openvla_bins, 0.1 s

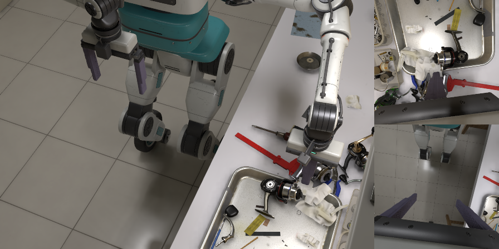R -180 -114 1304, 5 62 78, 92 28 -28, 128. L 320 145 1320, 4 63 78, -92 -29 28, 0. Camera 1954, -5 -62 -78

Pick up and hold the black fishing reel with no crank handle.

128 128 128 128 128 128 255 128 124 123 128 128 128 0
